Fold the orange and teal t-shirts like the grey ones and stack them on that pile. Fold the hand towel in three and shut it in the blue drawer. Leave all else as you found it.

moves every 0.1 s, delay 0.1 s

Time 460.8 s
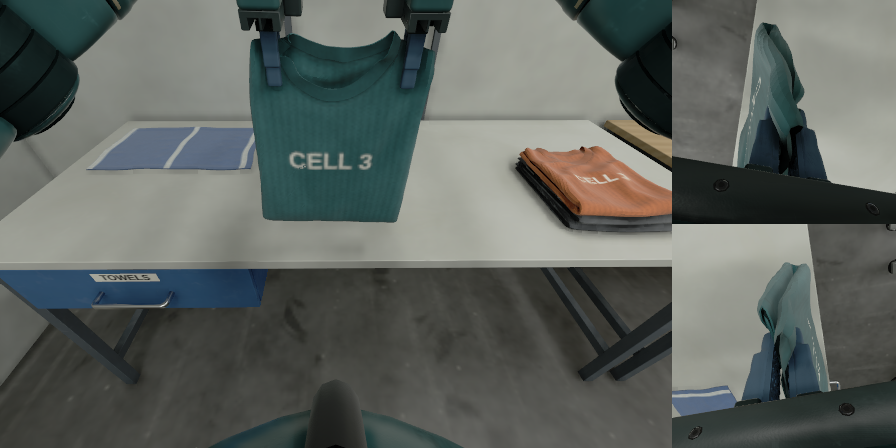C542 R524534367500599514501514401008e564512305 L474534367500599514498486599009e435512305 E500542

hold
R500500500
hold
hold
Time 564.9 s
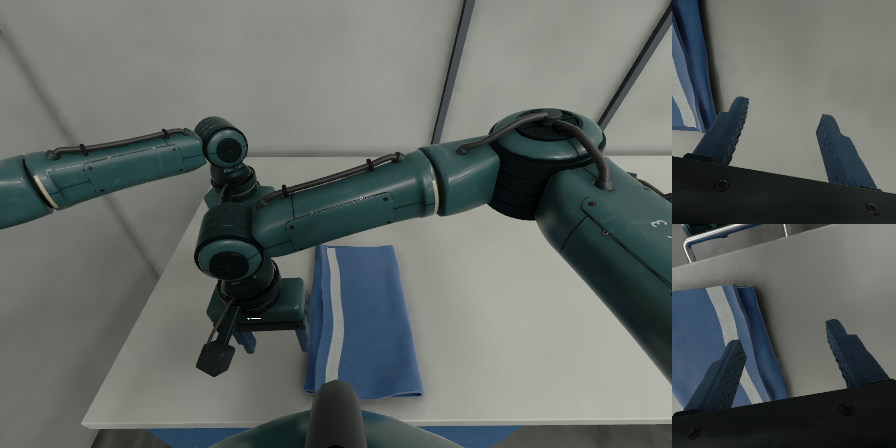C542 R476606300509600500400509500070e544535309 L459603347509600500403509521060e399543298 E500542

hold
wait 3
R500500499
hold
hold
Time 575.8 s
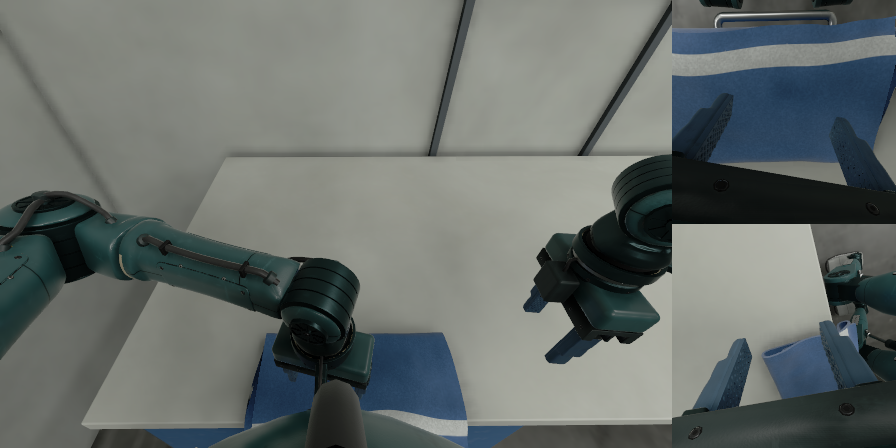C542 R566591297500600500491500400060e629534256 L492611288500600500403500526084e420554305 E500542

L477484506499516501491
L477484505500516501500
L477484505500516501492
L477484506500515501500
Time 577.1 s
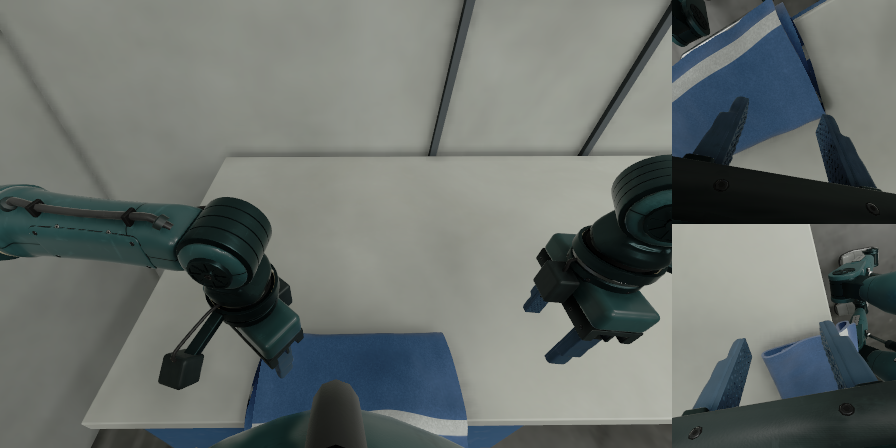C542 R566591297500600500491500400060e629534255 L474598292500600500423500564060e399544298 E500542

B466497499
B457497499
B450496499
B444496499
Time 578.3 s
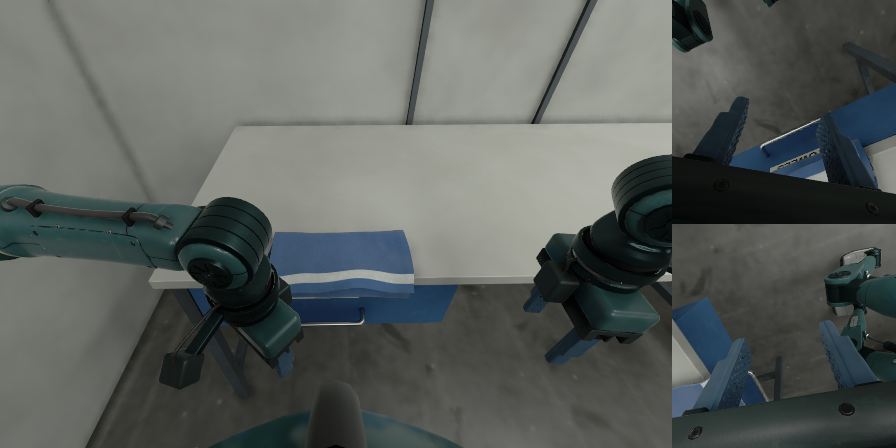C542 R566591297500600500491500400060e629534256 L474598293500600500423500564060e399544298 E500542

B449496498
B456497499
B464497499
B473498499
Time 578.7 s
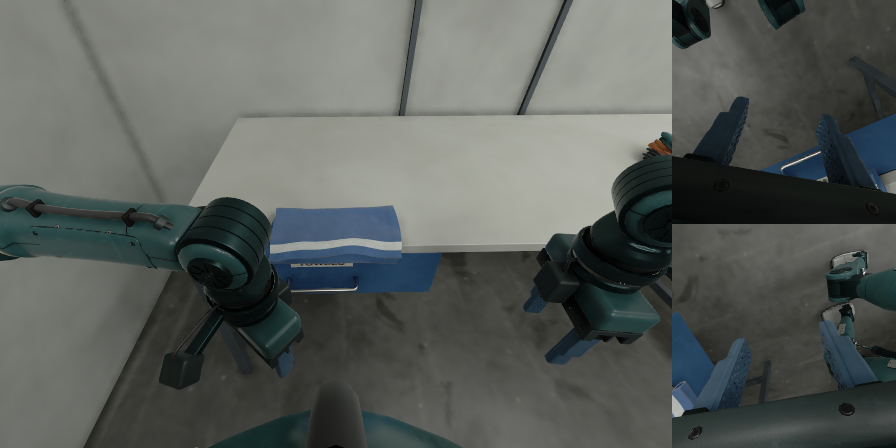C542 R566591297500600500491500400060e628534256 L474598293500600501423500564060e399544298 E500542

B483499500
B493500500
hold
hold
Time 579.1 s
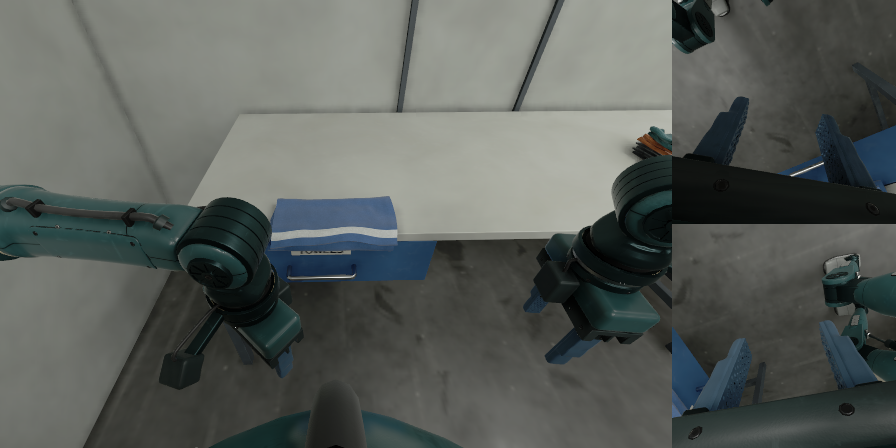C542 R566591297500600500491500400060e629534256 L474598293500600501423500564060e399544298 E500542

hold
hold
R497512512507500500500 L495512509505503502500
R494525524513499500503 L490525519509506504497
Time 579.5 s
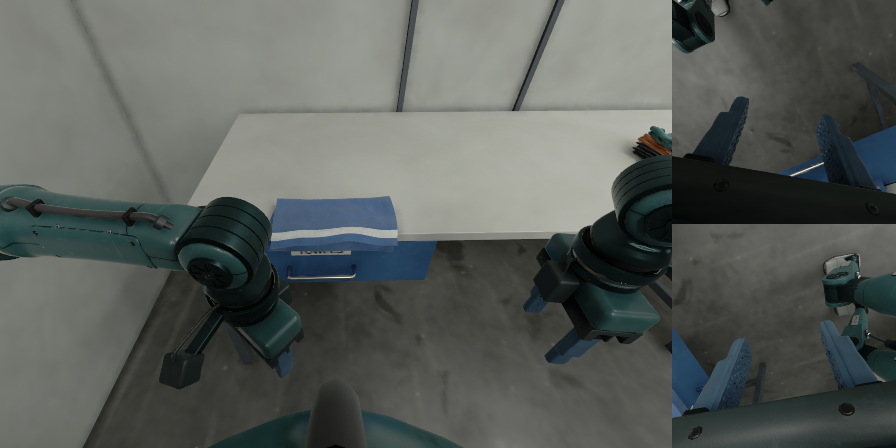C542 R566591297500600500491500400060e629534256 L474598292500600500423500564060e399544298 E500542

R493531528516499500500 L487530522511507505500
R493530529517499500505 L488528523511507506500
R492527528516499499500 L490527523511507506500
R491524528516499499500 L492526524512507505500
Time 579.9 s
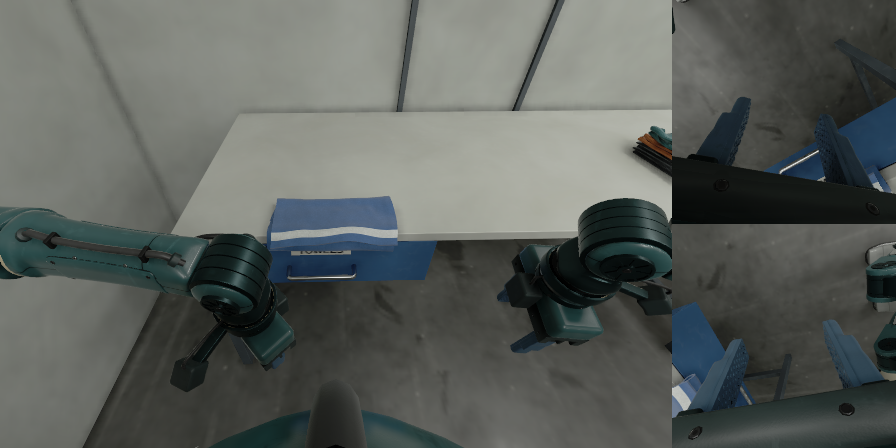C542 R564603308500598521492521403065e628537259 L469610301494599515430485570057e398548297 E500542

R491523529517500500500 L493525523512507505500
R491522528517500500503 L494523523511507505500
R490520527517499500500 L496522524511507505500
R489518527517499500500e489513518 L497522524511507505497
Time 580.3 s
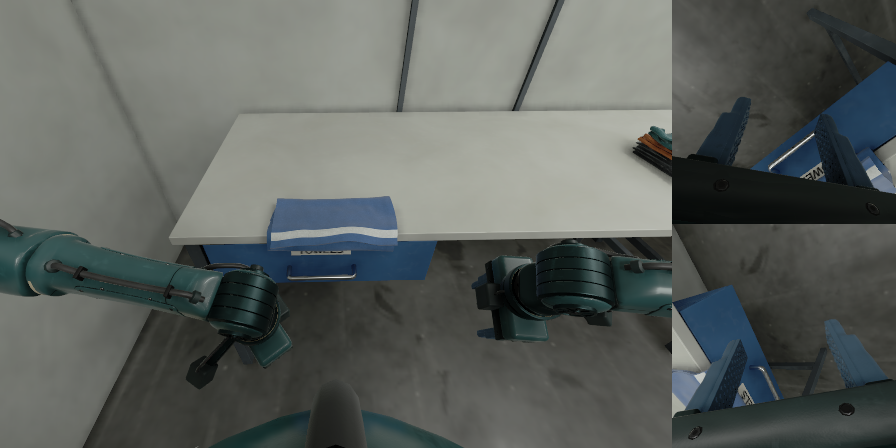C542 R560613320501590543493543410068e625542266 L465621311488594532440468573057e399552297 E500542

R488517527517499500500 L498521524512507505500
R488516526516499500503 L499520524511507505500e510507504
R488514524516499500500 L500519524511507505500e511507504
R487512524517499500500 L503518524511507505500e513509504
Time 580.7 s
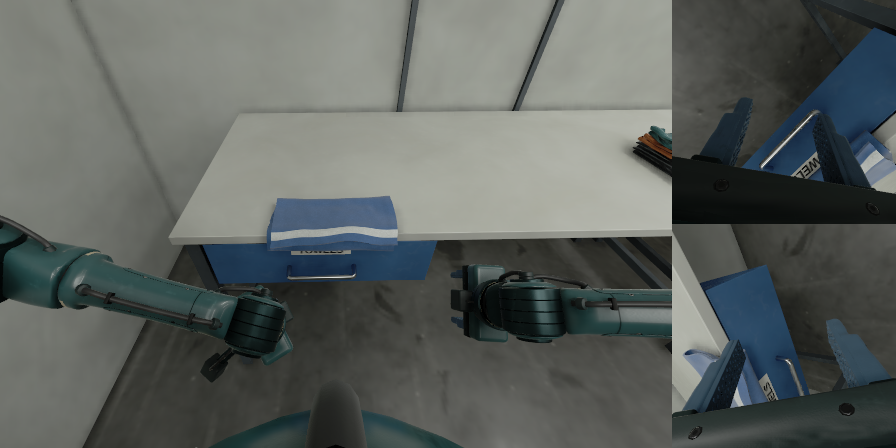C542 R555620332501577564495563423071e620548274 L464631322485586548451451572054e403556298 E500542

R486511523517500499500 L504517523511507505500e514510504
R486511522516500499504 L504517523512507505497
R485509520516499500500 L506516523512507505500
R485507519516499500500 L508515522511507505500
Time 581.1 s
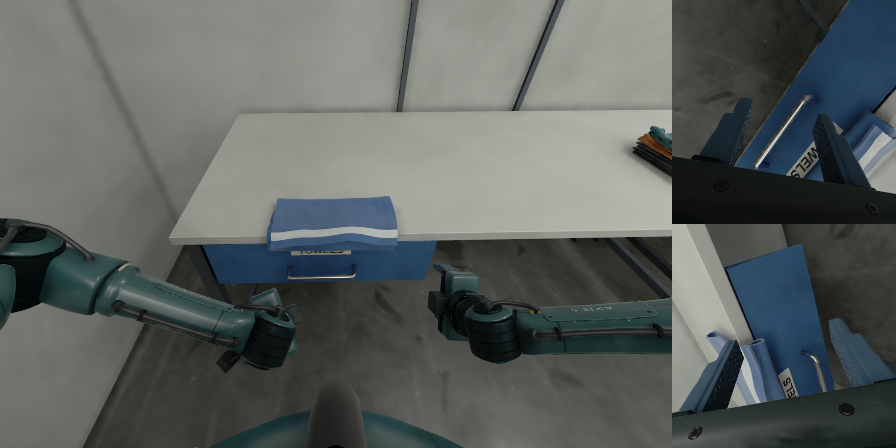C542 R549625342501560580496580440075e613558280 L465639332485575564462436567051e409561300 E500542

R485506518516499500500 L509514522511507505500
R484506517516499499503 L510514522511507505500
R483506515516499499500 L511514522511507505500
R482505514516500500500e475521510 L513513521511507505497
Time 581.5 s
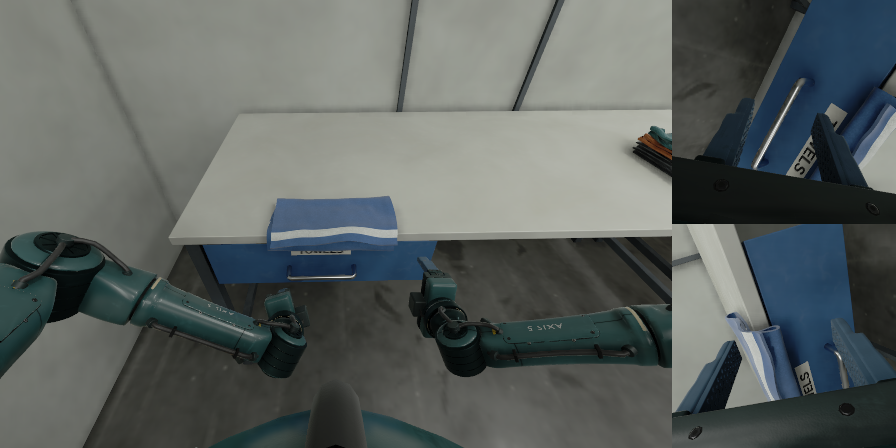C542 R543628350500539592498592461078e605568284 L468645342486563577475423558051e416566301 E500542

R482504513516500500500e474520509 L515512520511507505500e517521495
R482504511516499499504e474520507 L516512519511507505500e515525491
R481504509516499499500 L516513518511507505500
R480504508516499500500 L518511518511507505500
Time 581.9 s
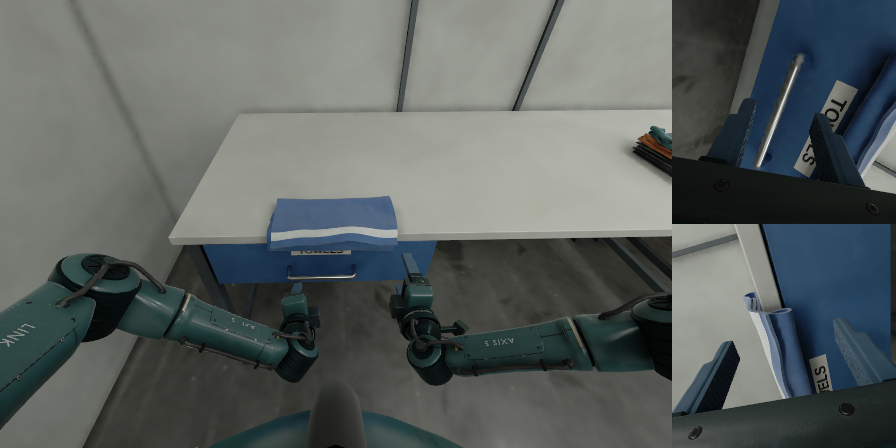C542 R535630355499516599499599484082e594577288 L474651351490548587487413547048e424575299 E500542

R480504507516499500500 L520511518511507505500e525520491
R482503505514500499500 L519510516510506504500e522521488
R488501503509500500500 L511506509506504502500e513514492
L504502503
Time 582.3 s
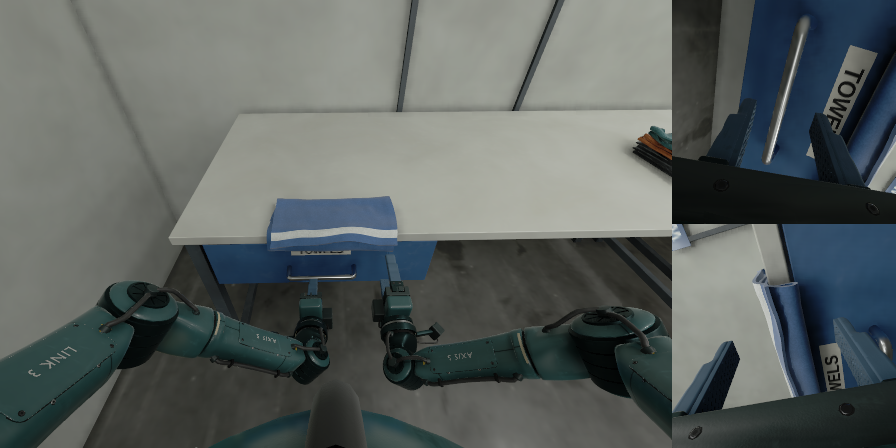C542 R526632358497492600500600508082e581586288 L482657359496533594498406533048e434584295 E500542

R500500500
L500500500500500500500
R500500501 L499500502
R500500509501500500500 L501502509
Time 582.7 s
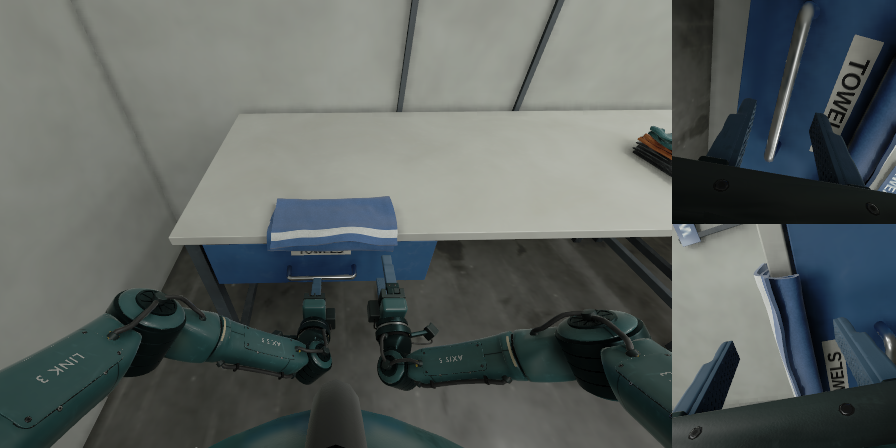C542 R525631359497489599499599511082e579587288 L483657360497531595499405531048e435585294 E500542

R500500518502500500500 L503505516
R499500522502500500500 L504506520
R500499522502500500500 L504506520
R499499520 L503505517
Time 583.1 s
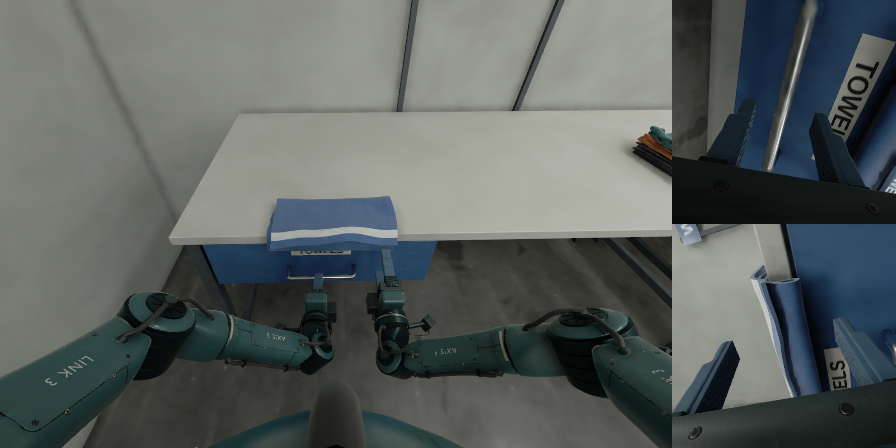C542 R525631365497487599499599513082e576587289 L483659366497531595499405531048e439586294 E500542

R499499518 L501505514
R499498517 L500504513
R500498517500500500497 L500504512
R500499517e491496506 L500504512
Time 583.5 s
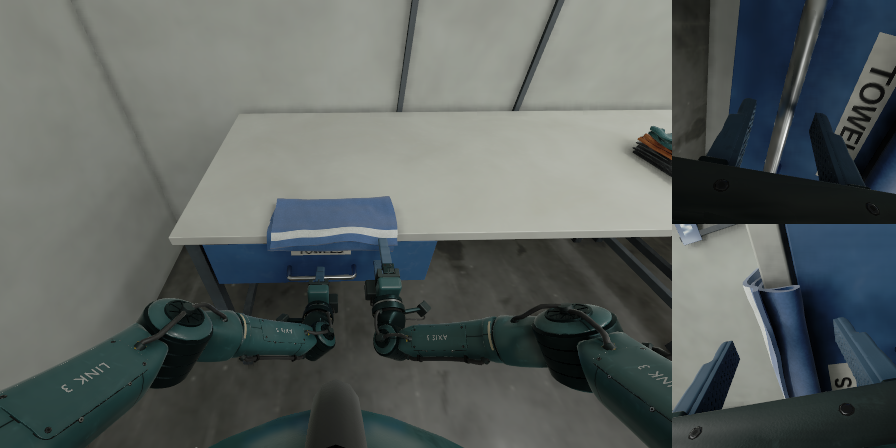C542 R525631373497486599499599514082e572587291 L484661373497531595499405531048e445588292 E500542

R500499516499500500489e491496506 L500503511500500501495
R500499510498500499500 L500502507
R500500504498500500491 L500500502500500500494
R499501501497500500500
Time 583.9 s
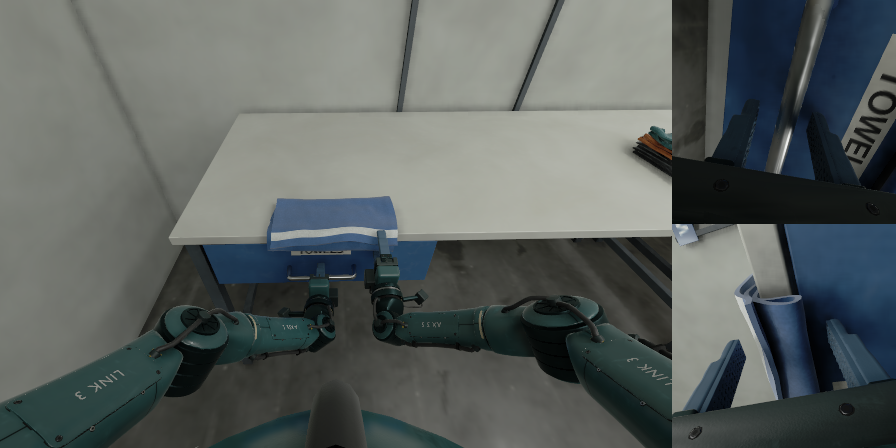C542 R525630379497487599500599513071e569585293 L484663377497531595499405531043e450589290 E500542

R500500501496500500492 L499500500500500500497
R500500501497500500500
R500501501497500500500
hold
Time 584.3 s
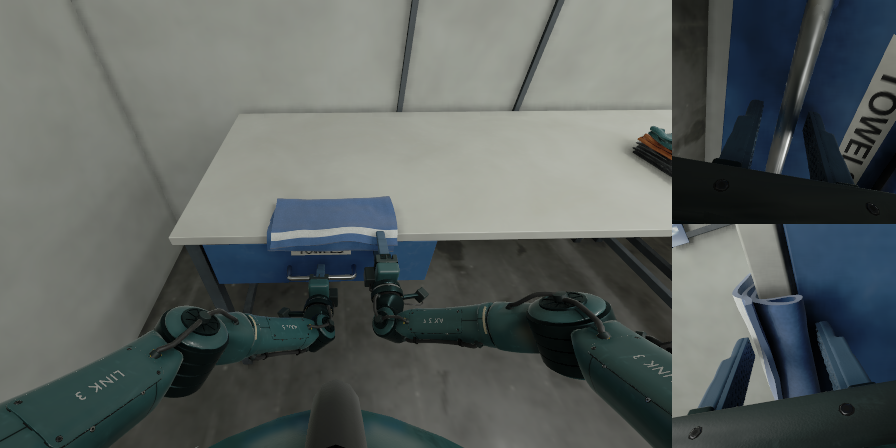C542 R525630380497491600499600509054e571584293 L484663377497531595499405531036e450589290 E500542

hold
hold
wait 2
L500500501
hold
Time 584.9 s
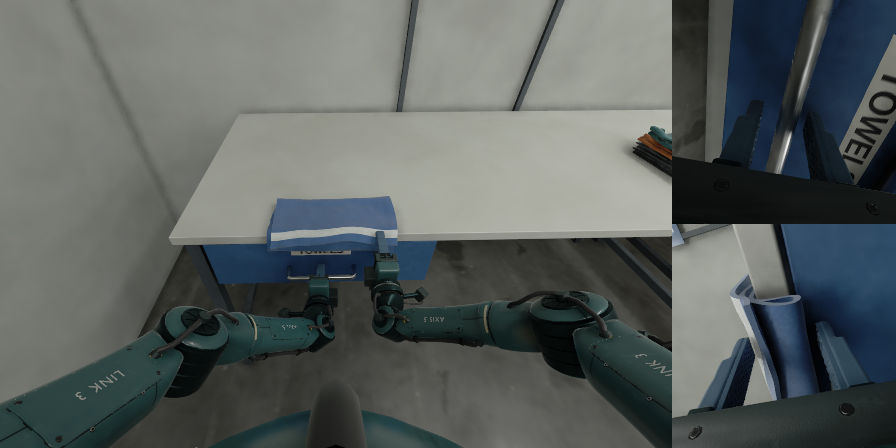C542 R524631380497493600500600507054e571584293 L484663377497531595499405531036e450589290 E500542

hold
hold
R500499499500500500495 L500500500500500500496
R500498498499500500491 L500500500500500500493
hold
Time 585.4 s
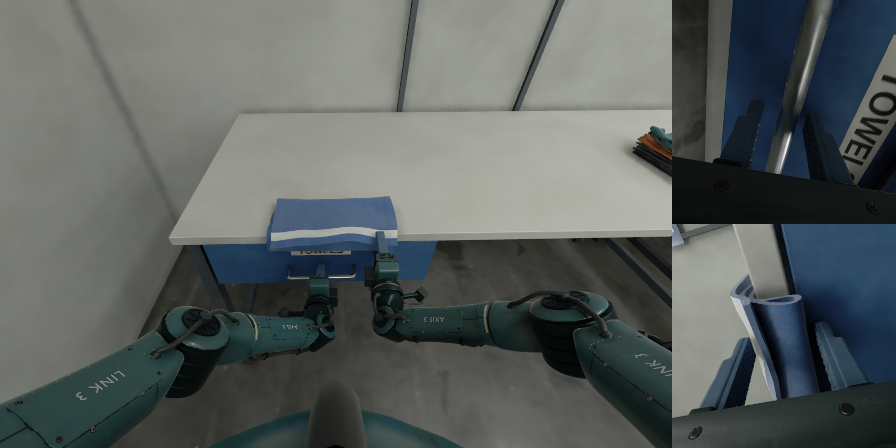C542 R524631380497493600499600507049e571584293 L484663377497531595499405531032e450589290 E500542

R501498499499500500495 L500500500500500500497
R500499498
R500498498499500500495 L500500500500500500496
R500498498
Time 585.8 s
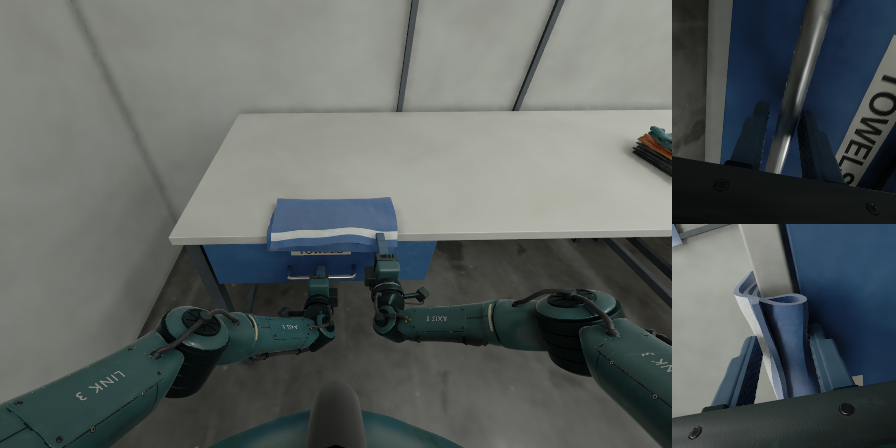C542 R524630379497494600499600506040e573583294 L484663377497531595499405531026e450589290 E500542

R501497499498500500496 L500500500500500500497
R500498500498500500500
R500497501498500500495 L500500500500500500497
R500498500497500500500
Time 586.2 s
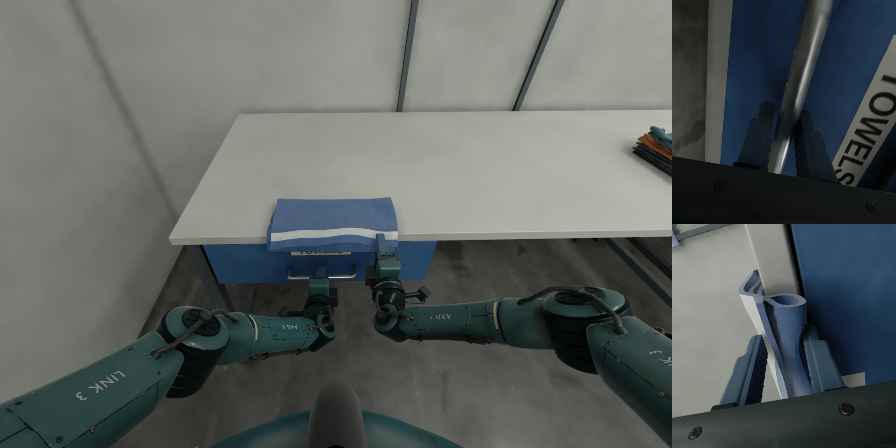C542 R524629379497497600499600503031e575582294 L484663377497531595499405531019e450589290 E500542

R500497500498500500497 L500500500500500500497
R500497500
R500498501499500499495 L500500500500500500497
R500498501
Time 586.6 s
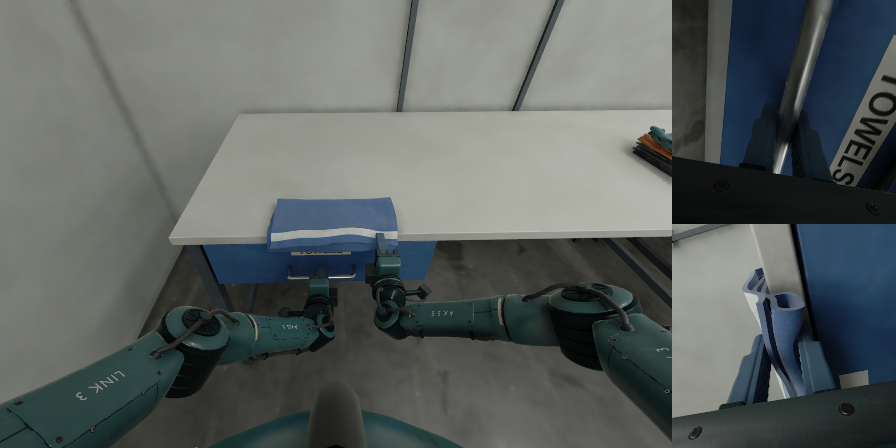C542 R525628379497499600500600500023e576581294 L484663377497531595499405531014e450589290 E500542

R500497500500500500496 L500500500500500500495
R500498500
R500498500500500500493 L500500500500500500490
R500498501499500500500
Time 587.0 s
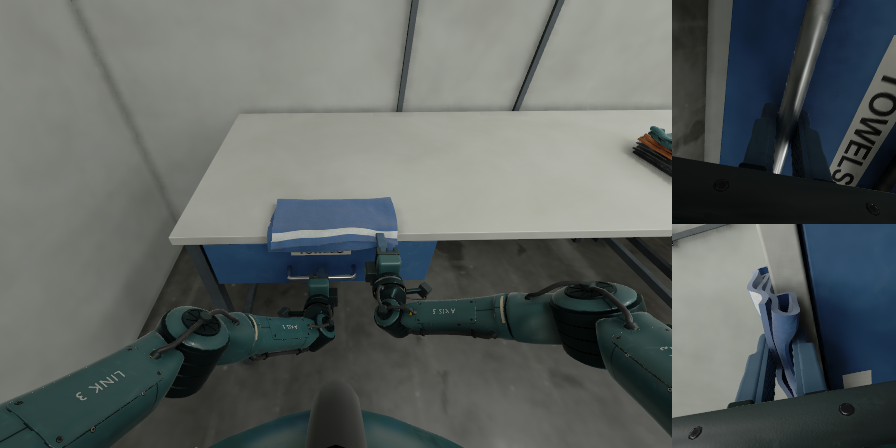C542 R525627379497500600500600500015e577580294 L484663377497531595499405531014e450589290 E500542

R500499501498500500495
R500500501498500500495
R500500500498500500500
hold
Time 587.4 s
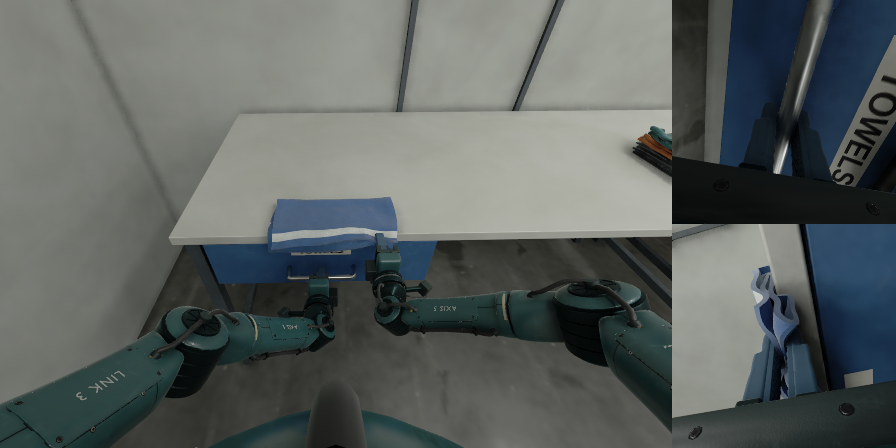C542 R524626379497503600500600497007e578579295 L484663377497531595499405531014e450589290 E500542

hold
hold
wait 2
R500499500492500500500 L500500499
R500498500484500500500e513482506 L500500498
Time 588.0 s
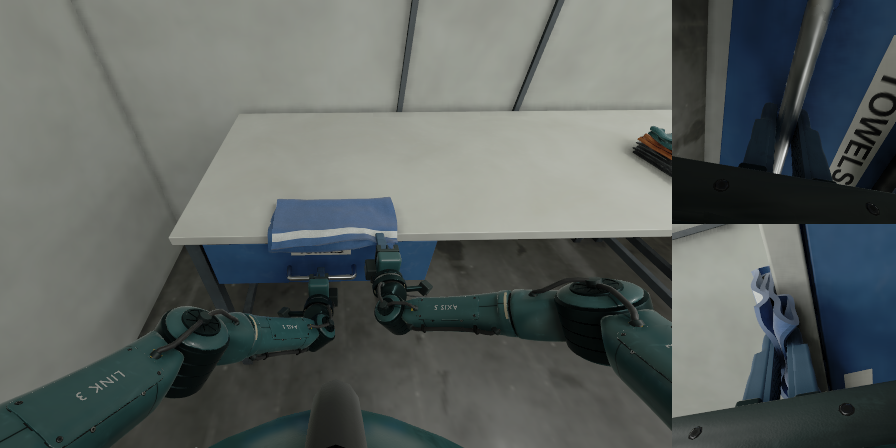C542 R524626379497504600500600497007e578579295 L484663377497531595499405531014e450589290 E500542

R500496500481500500500 L500500497
R500497499481499499500 L500500495
R500498499481499499500 L500500492
R499499499481500500500 L500500488
